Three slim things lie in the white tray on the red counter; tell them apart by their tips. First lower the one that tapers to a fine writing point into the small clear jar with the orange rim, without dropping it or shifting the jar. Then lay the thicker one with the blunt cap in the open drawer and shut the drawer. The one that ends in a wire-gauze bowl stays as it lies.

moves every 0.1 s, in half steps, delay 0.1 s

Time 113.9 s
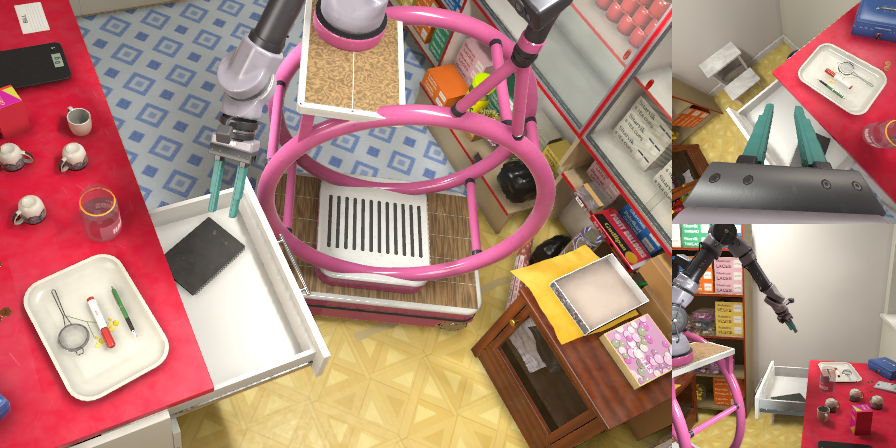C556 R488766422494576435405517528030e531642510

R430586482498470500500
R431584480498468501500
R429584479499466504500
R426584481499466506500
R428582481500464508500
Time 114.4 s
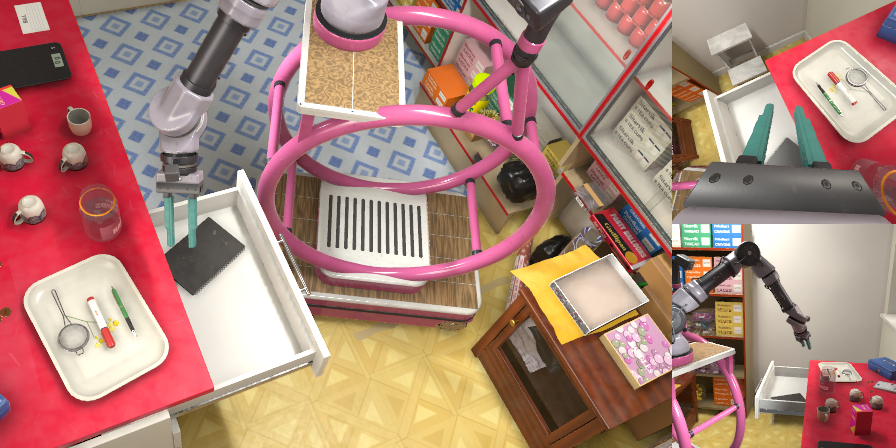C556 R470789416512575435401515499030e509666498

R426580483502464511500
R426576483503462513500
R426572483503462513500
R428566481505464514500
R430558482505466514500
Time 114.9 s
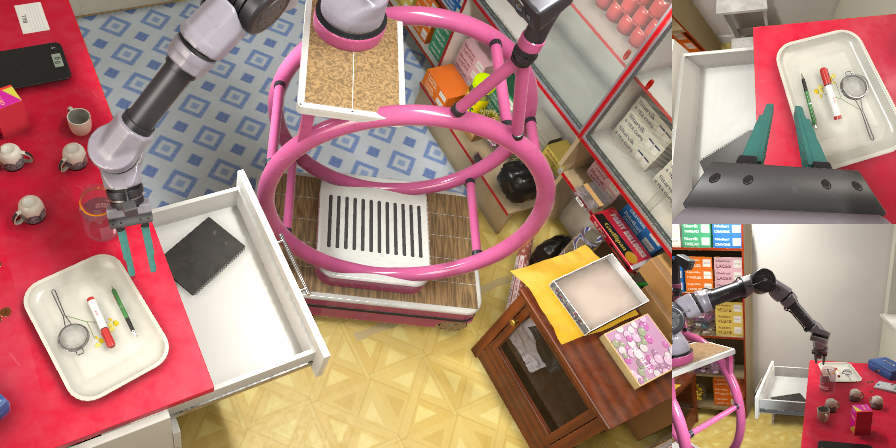C556 R453807411524579443405507470030e496689492

R440544484503470513500
R449532490504476511500
R467518492503484507500
R481508495501492504500
R492500498
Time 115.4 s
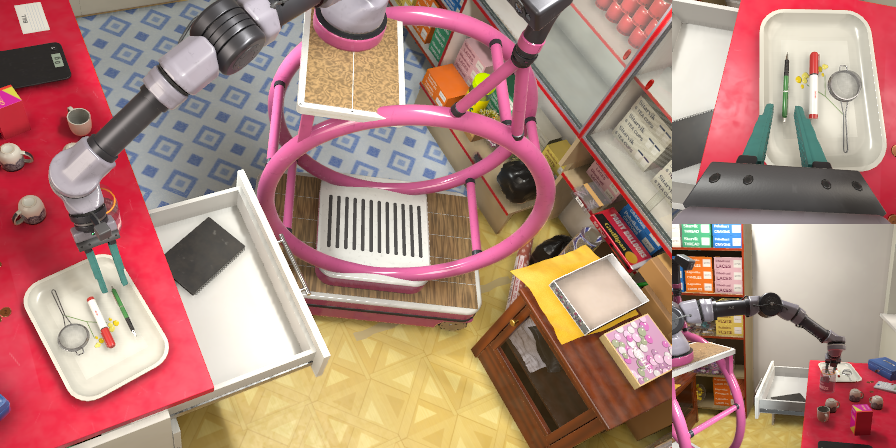C556 R440817408529583452414501450030e487716492

R499496498500498502500
hold
hold
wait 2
R504496501
R504494501
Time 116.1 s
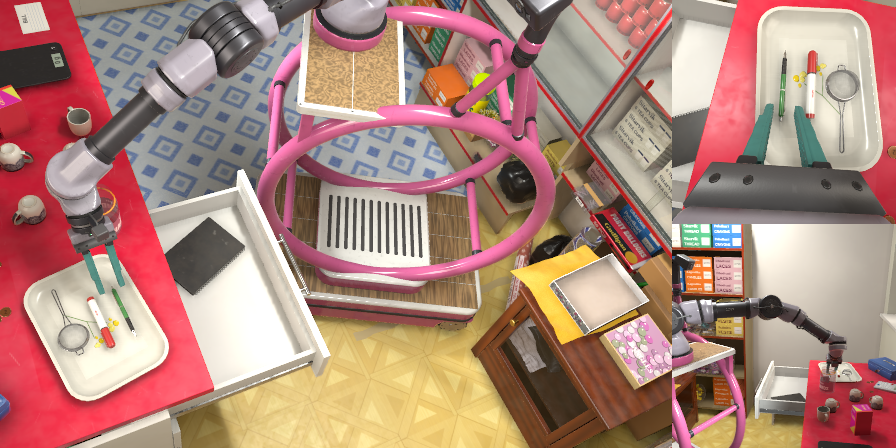C556 R439817407529583452414500449030e487719493

R504494501
hold
hold
R501496502
hold
R504500501
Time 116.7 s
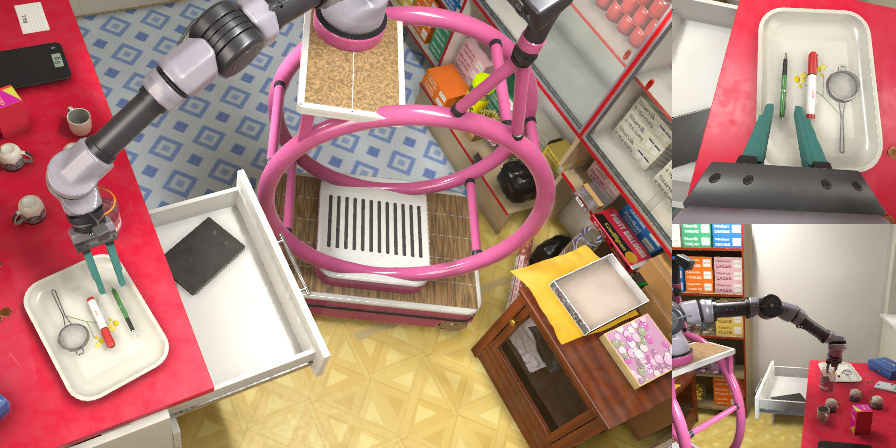C556 R439817407529583452414500449030e487718493

R506504499
R507506497
R506506499500498500500
R506506499
R506506499
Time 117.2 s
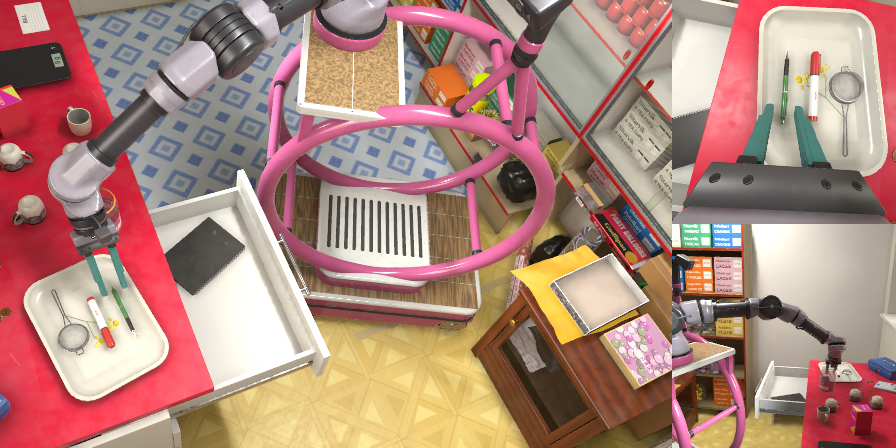C556 R440819407529583453415500448030e487719492

R504506499500498502500
R502508500
R502508500500500500500
R502508500
R501508502
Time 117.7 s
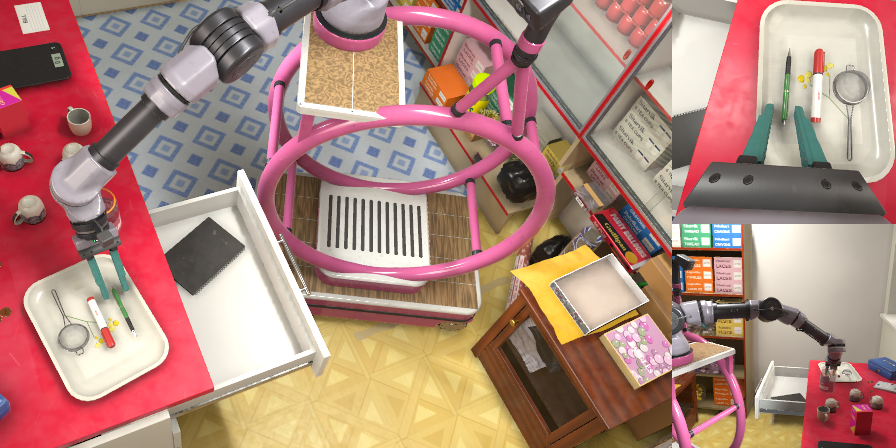C556 R441822407529583453415500447030e487721492

R501508502
R501510502
R502496500
hold
R502494500
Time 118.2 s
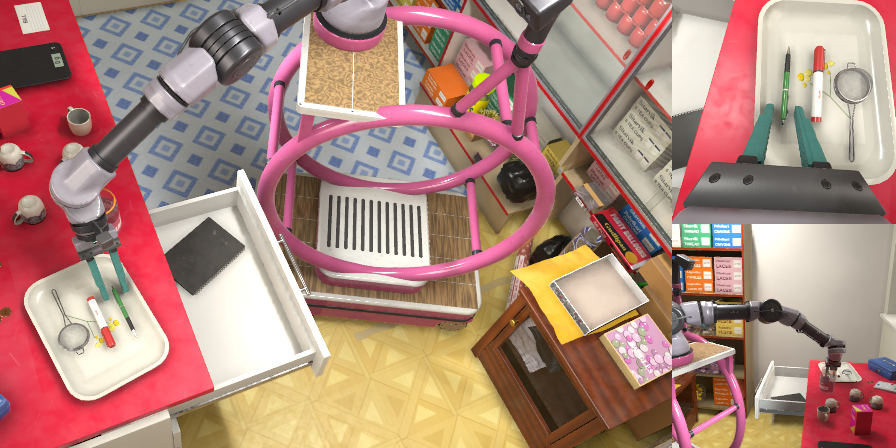C556 R441822407529583453415500448030e487723492

hold
hold
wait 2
R503496503500500500470
hold
R502496500
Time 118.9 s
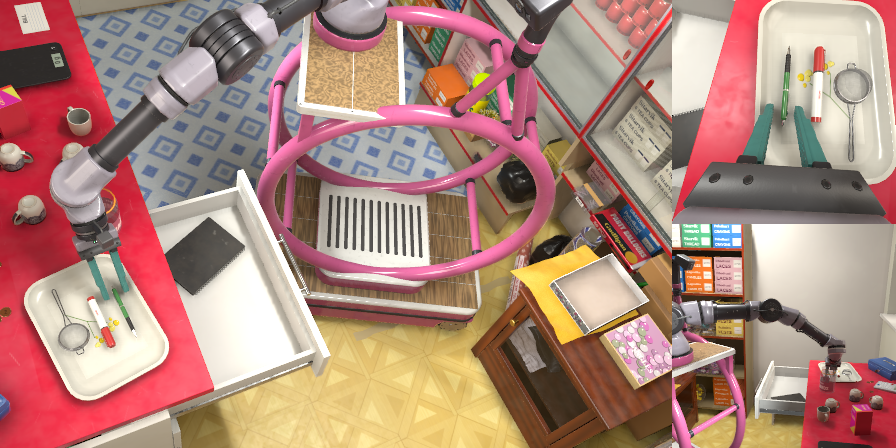C556 R441822407529583453415500448030e487722492

hold
hold
hold
hold
hold
R502490500
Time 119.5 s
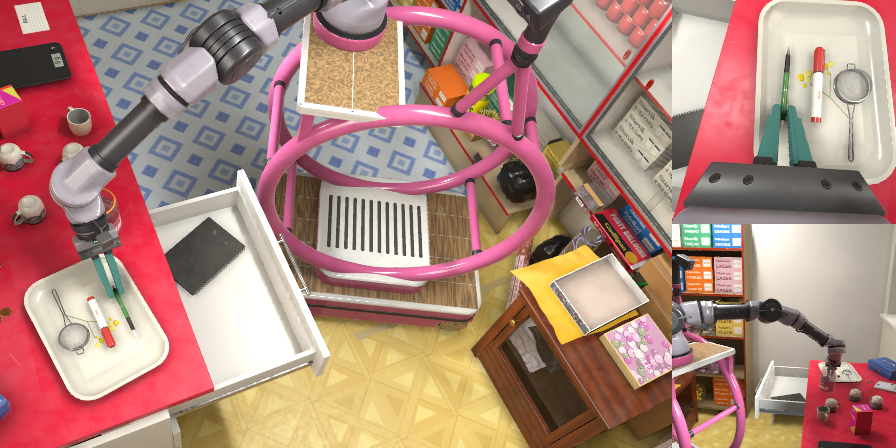C556 R441822407529583453415500448010e487723492

R501480502
R501468504501498502500
R498460508504498507500
R495448513509496512500
R491442520513494515500
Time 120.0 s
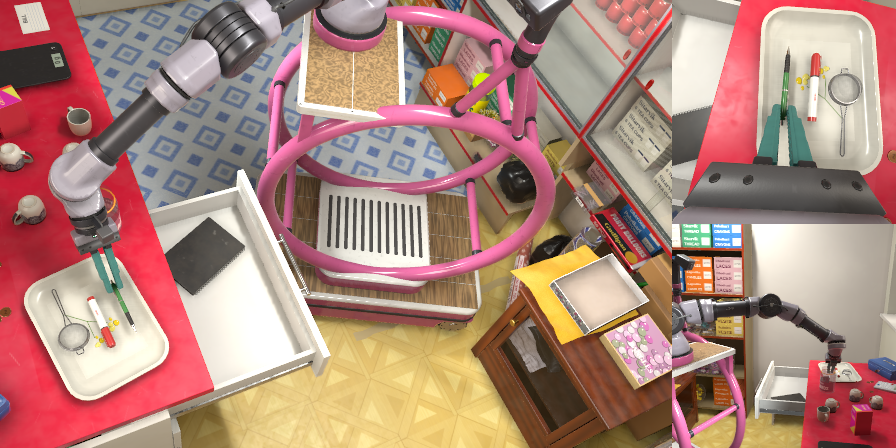C556 R440816407527585455415499447010e488717492

R489440528518492521500
R486442534523490526500
R487442536526490529500
R485442540528490529500
R484440541528492529500
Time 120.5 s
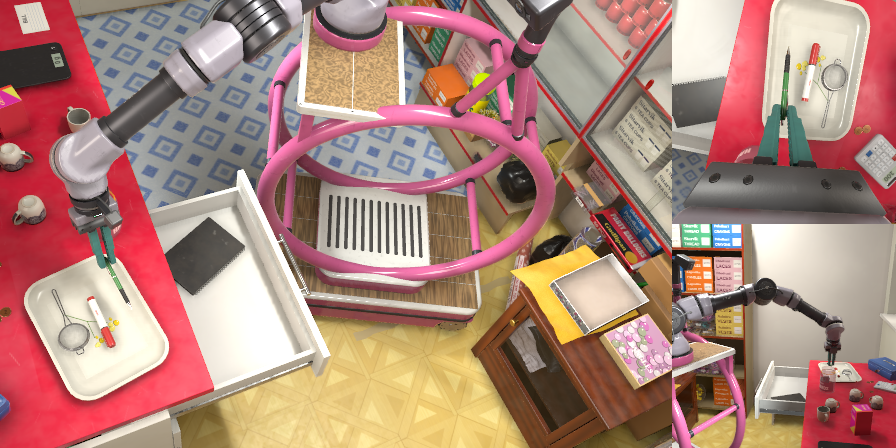C556 R437802415511595472421491440010e498702487

R484440543530492530500
R486440544530494530500
R486438544530494530500
R485438548530496528500
R485434548532498528500
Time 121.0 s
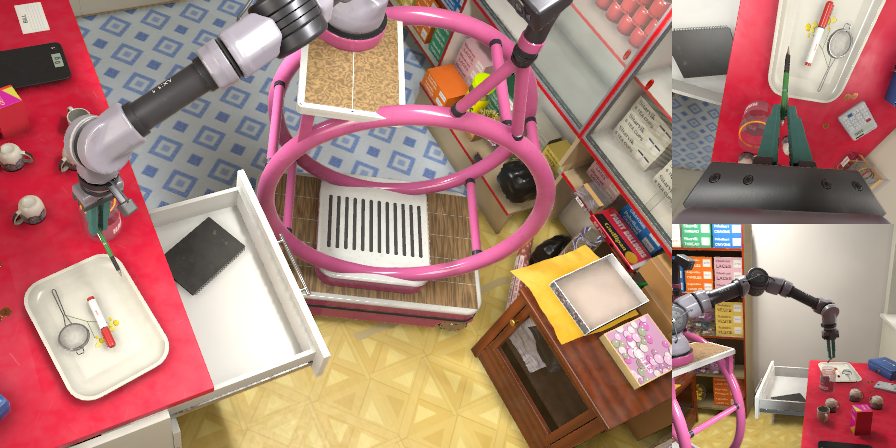C556 R432787426486599496428488432010e513692482

R484434550533498526500
R484434550533498526500
R483438556535500525500
R485440556536502523500
R484448558534502520500
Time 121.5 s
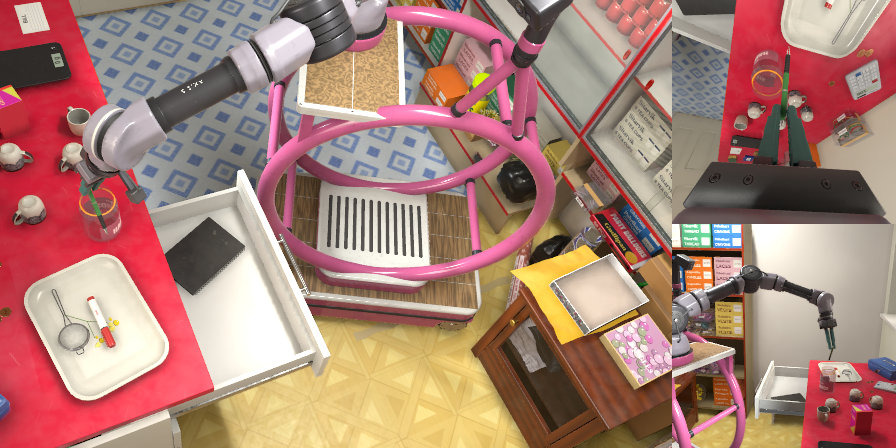C556 R427771438464590524431491428010e526689478

R485454556533502518500
R487466548527502515500
R488478540522502511500
R493488529515500508500
R498494518509500504500
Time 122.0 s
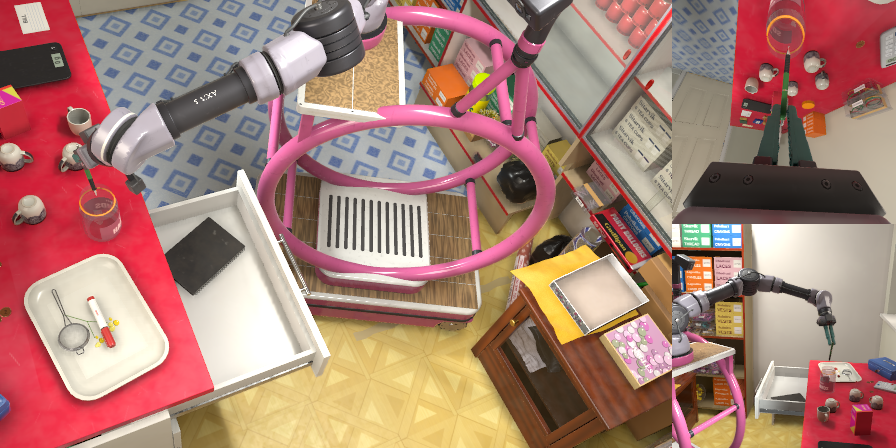C556 R423763450453577544430499428010e531693475

hold
R501500504
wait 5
R501498502
hold
hold
R501508502
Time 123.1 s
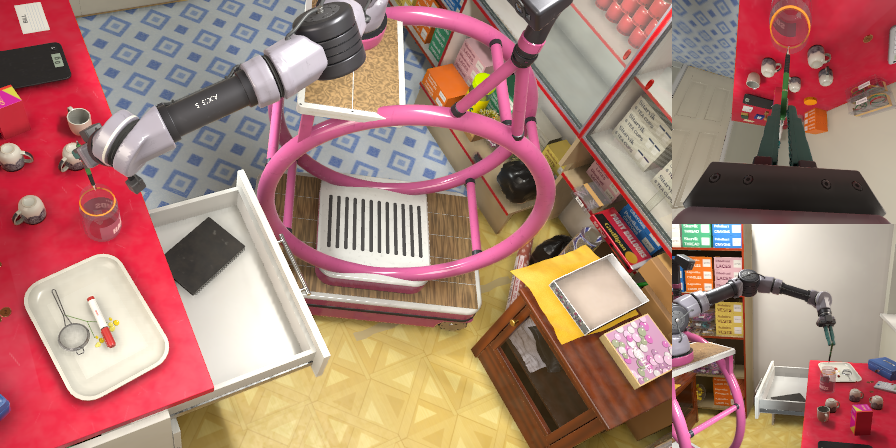C556 R422763452452575546431500428010e532695475

R504526501
R506554499
R509574496
R510592494
R510596494
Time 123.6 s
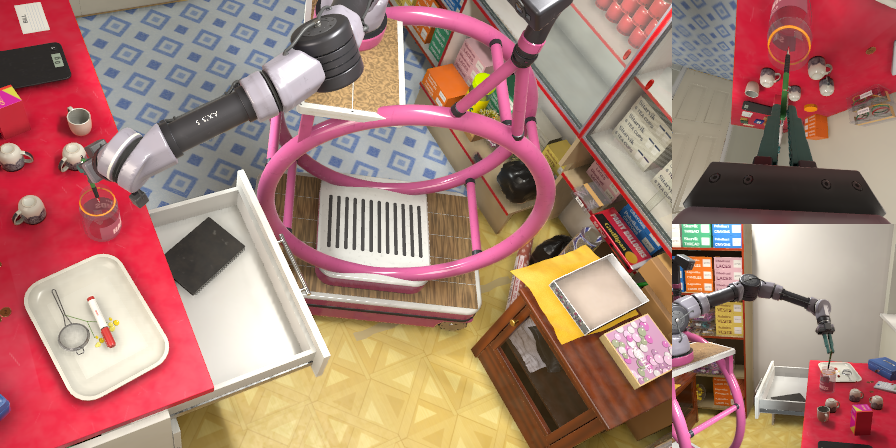C556 R423775451453575546430500428010e532700473

R507590496
R507578497
R504558499
R502540500
R502520500
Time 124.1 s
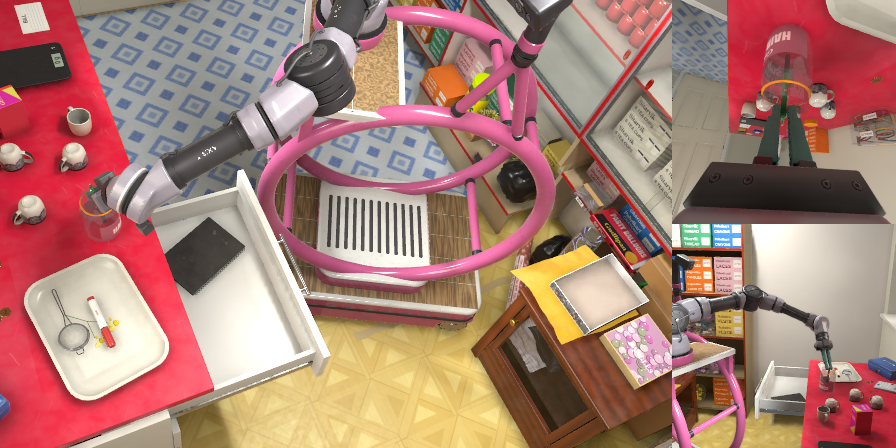C556 R425796450452575546430500428010e531714471

R501510502
R501502502
hold
hold
R502496500500500500510
R502496500500500500508
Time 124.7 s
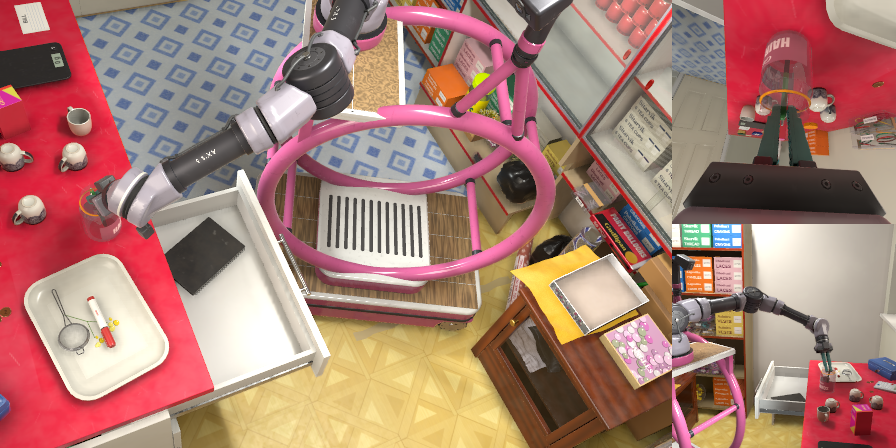C556 R425798450452575546431500428010e530716471

hold
hold
hold
hold
hold
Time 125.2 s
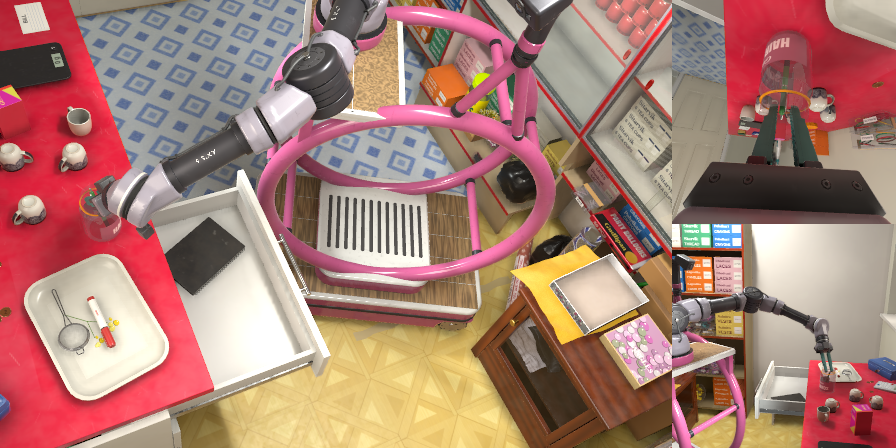C556 R425798450453575546430500428018e530716471

hold
R504490501
R504480499
R507464497498500500500
R510452494497502497500
R513442487491502494500
R517444481486504489504
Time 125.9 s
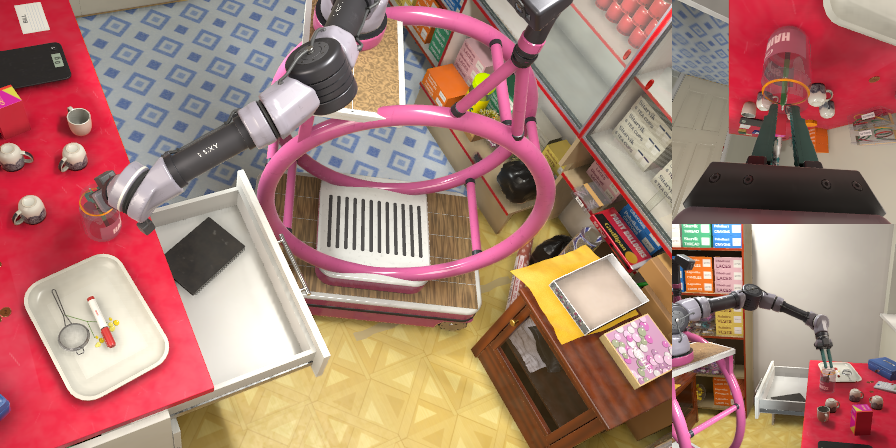C556 R426791448454576545430500429018e531709472

R519456472479506485500
R519472461474508479509
R517488453470510479500
R514502448469510476504
R511514443466510478500
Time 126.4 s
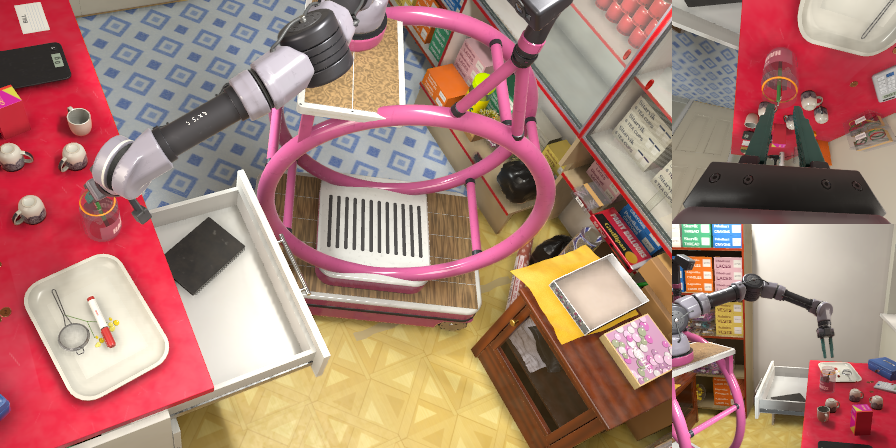C556 R430784440467589533426498433027e526699475

R507522444466510478500
R505526446464508477500
R502528447464508479500
R502528447464508479500
R504530448464508479500
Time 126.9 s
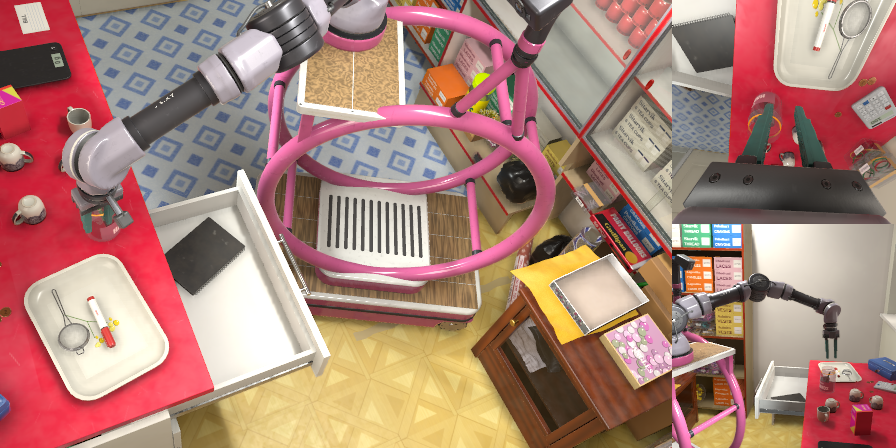C556 R432790424490599504420494441031e509700482

R501530451463508481500
R502532449463508481500
R501532451463508481500
R501532453463508483500
R500532455461508483500
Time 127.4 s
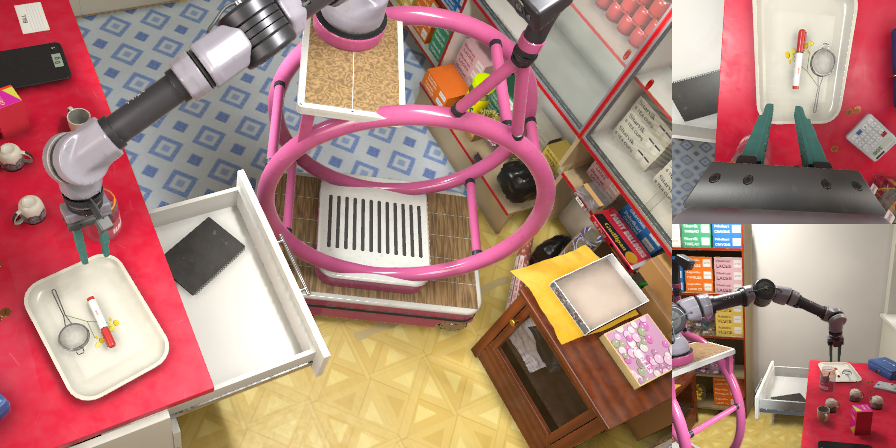C556 R432798412506597476415492448031e500704486

R500534457461506483500
R501534459463504483500
R503534462464504485500
R503528472468504488500
R501520478474504490500
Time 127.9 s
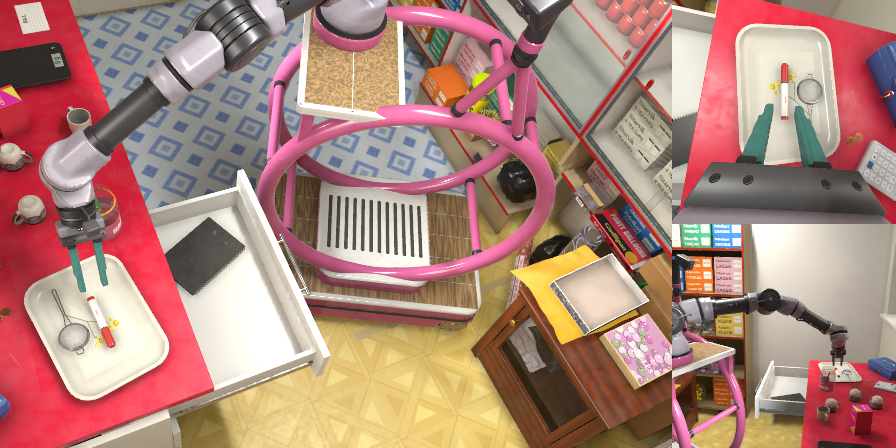C556 R432807401518583447411490456031e489713491

R503512486483502494500
R504510493489500495500
hold
hold
hold
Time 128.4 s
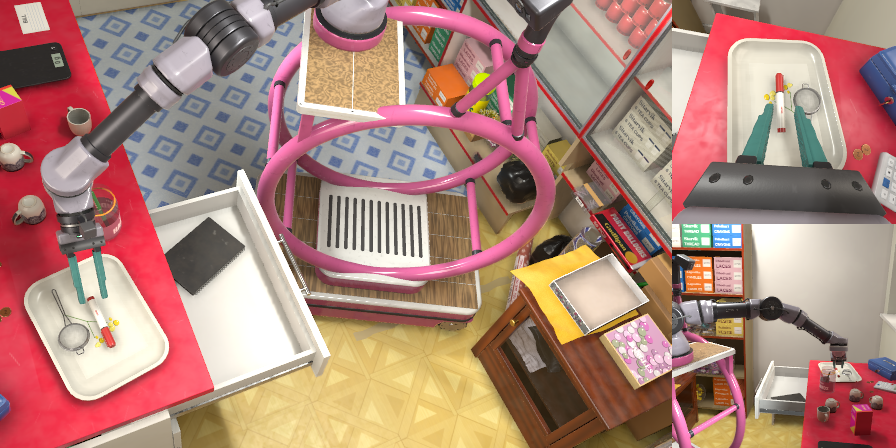C556 R432811397522573435410490459031e484720495

hold
R502508499
R505520495
R506536493
R506542491
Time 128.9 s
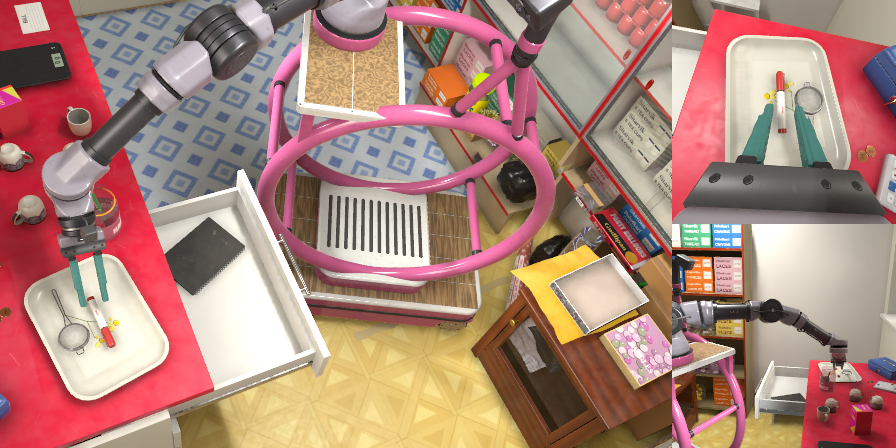C556 R433815396522573435410490458031e484724494

R503536497
R502520499
hold
R502502500500502500500
hold
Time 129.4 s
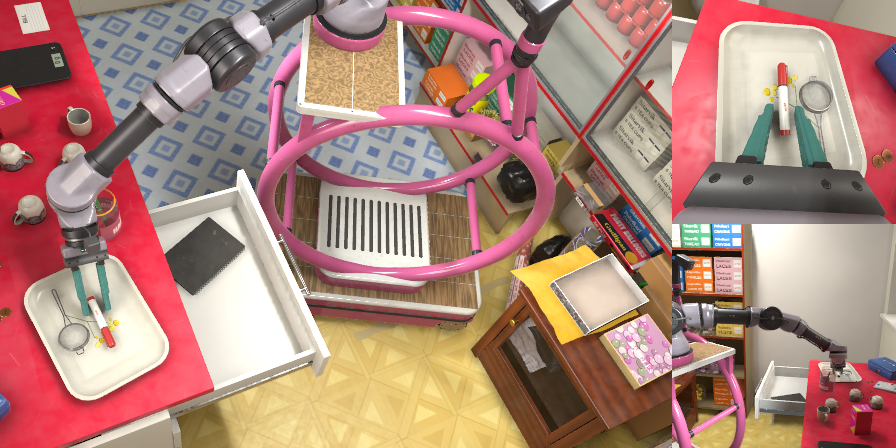C556 R433821396522573435410490458031e484731495

R501496502500500500469
R501496502
hold
hold
hold
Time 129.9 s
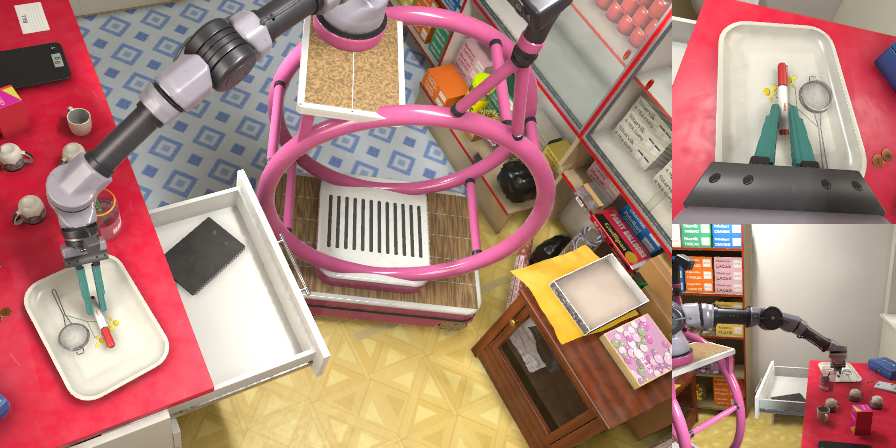C556 R433821396522573435409490459014e484731495

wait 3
R502490500
R504480501
R512466501499502498500
R523456499499504496500
R542448497498508491500
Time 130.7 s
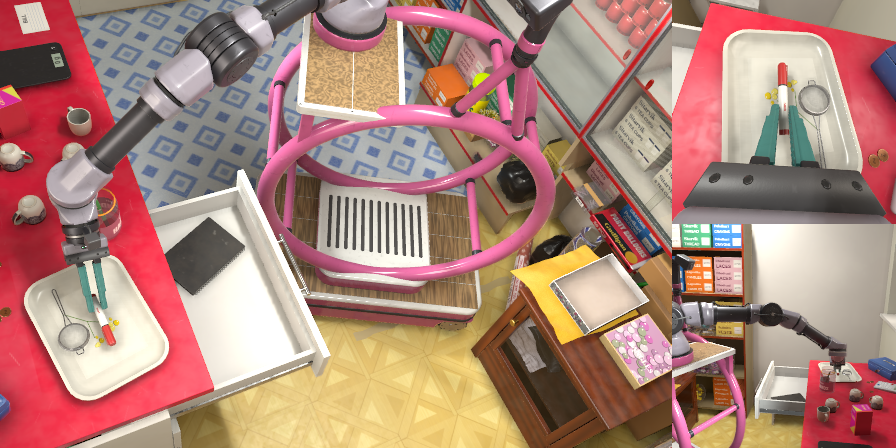C556 R435817396522572434409491460014e485726494

R564450499498510489500
R588462502497514485500
R606474504498516483500
R615492509497518485500
R617506509499516487500
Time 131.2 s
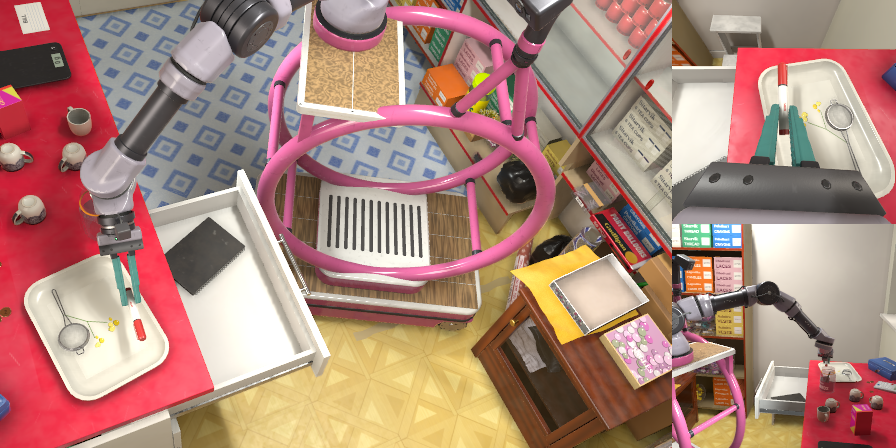C556 R457808396521568430404502473014e494698491

R616522513500516490500
R612532514501516494500
R607544515502514499500
R601554516504514501500
R593564516505514503500
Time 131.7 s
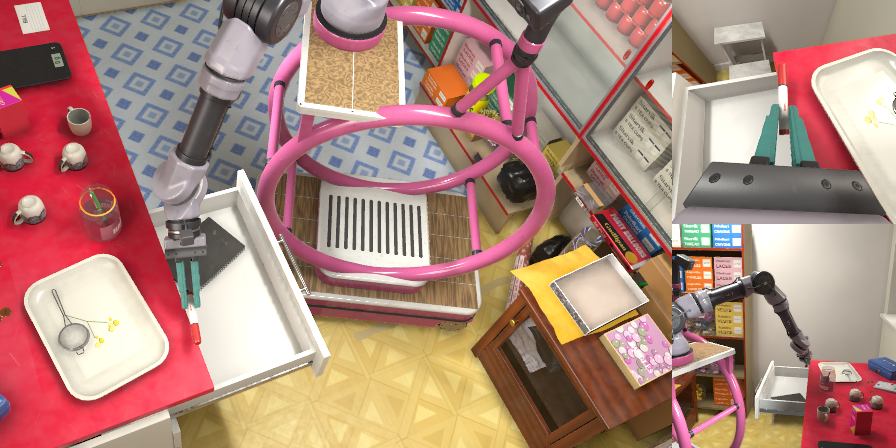C556 R482817399516568428401507485014e502691488

R587572514504512507500
R575580514505512512500
R562584515505512515500e596554442
R547580511505510515500e610562444
R533572510505508515500e606564453
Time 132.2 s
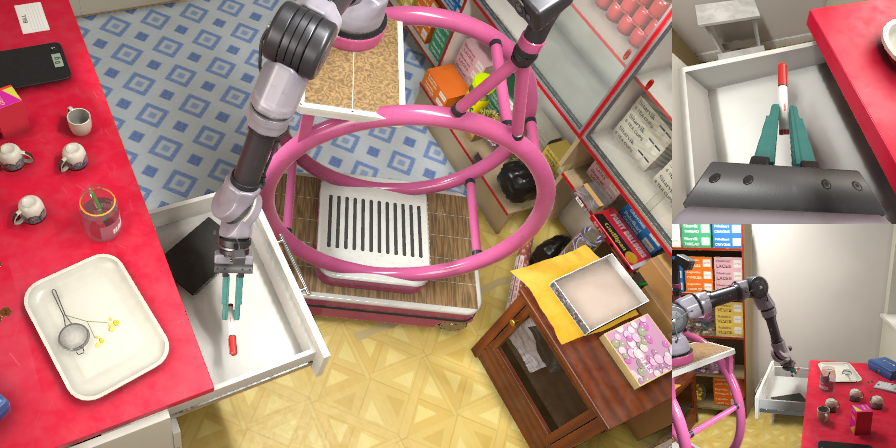C556 R502837403502572430400499495014e520699477

R521554505503506513500e590556466
R513538505502506511500e573546476
R506522501e548530487
R504512501e524516493
Re507506497
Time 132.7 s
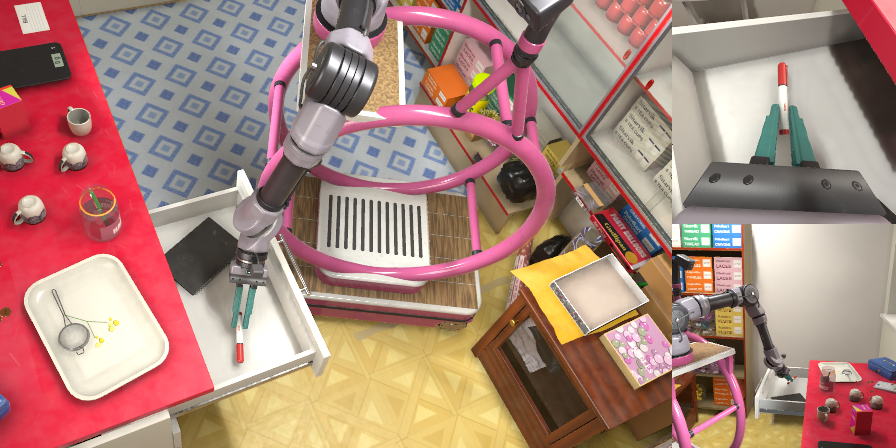C556 R506849404493573432400490499014e541713469

hold
hold
R500500502
R500504502
R501508502
R502508500500500502500
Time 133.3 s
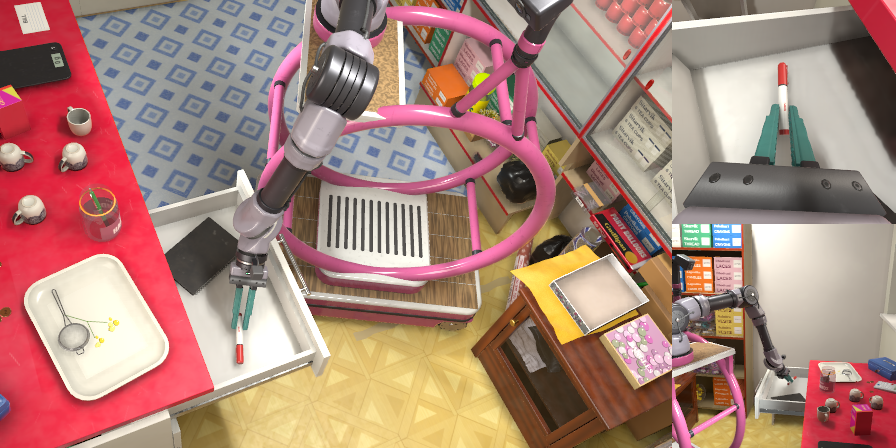C556 R506850404493573432400490500014e541714469

R502508500
R500508500
R501510502
R501510502
R502508500
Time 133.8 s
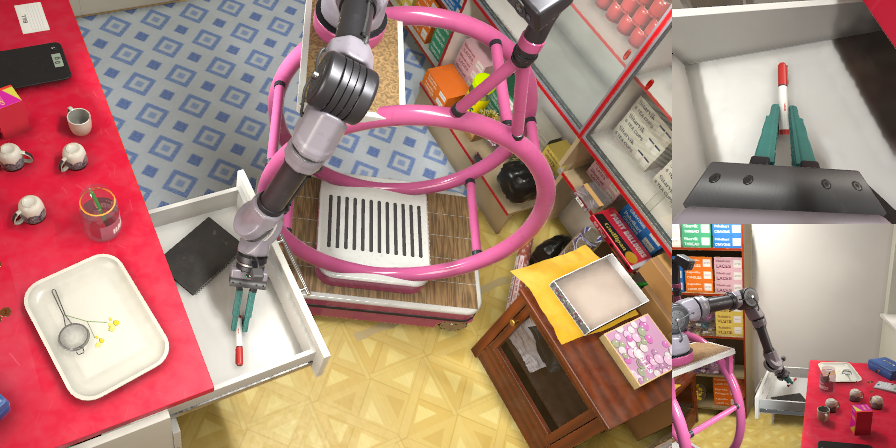C556 R506852404493573432401489500014e542716469

R502498500
hold
R502498500
hold
hold
hold
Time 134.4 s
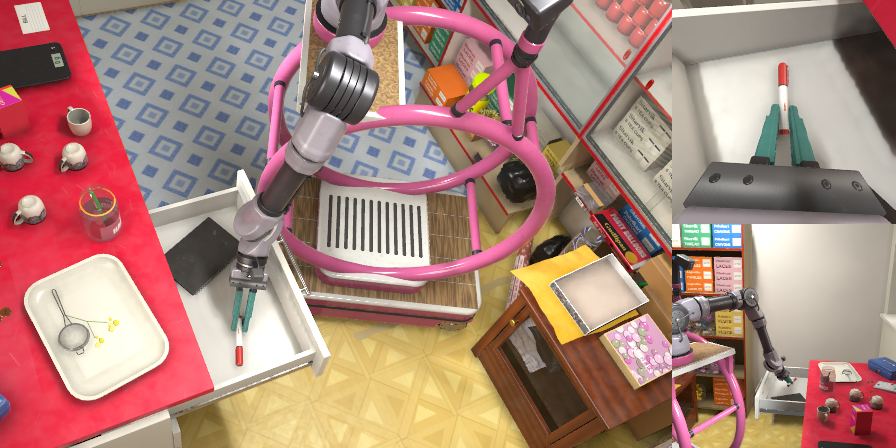C556 R506852404493573432401490500014e542716469

hold
hold
hold
R501498502500500500515
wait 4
R500496500
hold
hold
hold
R502490500
